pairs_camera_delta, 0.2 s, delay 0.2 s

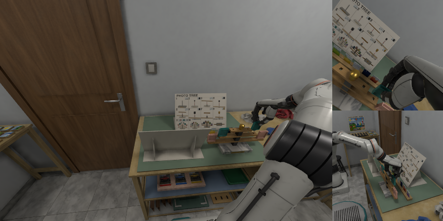R 567 70 681, 2 83 56, -11 -55 83, 7, tips 21 52 176, 33 80 178, 8 81 177, -14 61 79, -31 59 72. Base. Camera 636, 0 -85 -53

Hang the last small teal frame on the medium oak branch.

position x=-1 y=+3 z=-1 rotation rx=-0.6 ry=+0.3 rz=+0.9 grip=-7 thumb thumb_x=+2 thumb_y=+15 thumb_z=-5 index index_x=-2 index_y=-9 index_z=-3 middle middle_x=+0 middle_y=-8 middle_z=-4 ring ring_x=+0 ring_y=+0 ring_z=+0 little little_x=+1 little_y=+0 little_z=+0
